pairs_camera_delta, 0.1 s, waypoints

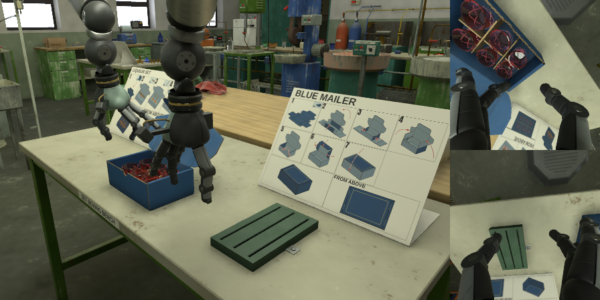R -68 65 683, 1 94 34, -67 -25 70, 84, tips 0 -51 148, 23 92 137, 0 51 150, -23 90 139. L -294 -42 997, 7 88 48, -99 1 12, 50, tips 0 36 144, 23 -93 137, 0 -32 146, -23 -103 128. Base. Camera 1220, -1 -94 -33

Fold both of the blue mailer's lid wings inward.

R: position x=+0 y=+0 z=+0 rotation rx=+0.0 ry=+0.0 rz=+0.0 grip=+41 thumb thumb_x=+0 thumb_y=-22 thumb_z=-3 index index_x=+0 index_y=-18 index_z=+9 middle middle_x=+0 middle_y=+20 middle_z=-2 ring ring_x=+0 ring_y=-16 ring_z=+7 | L: position x=+0 y=+1 z=+0 rotation rx=-0.2 ry=-0.6 rz=-0.5 grip=-1 thumb thumb_x=+0 thumb_y=+0 thumb_z=+0 index index_x=+0 index_y=-2 index_z=-2 middle middle_x=+0 middle_y=+0 middle_z=+0 ring ring_x=+0 ring_y=+0 ring_z=+0 | base forward=+0 left=-1 turn_left=+0.0
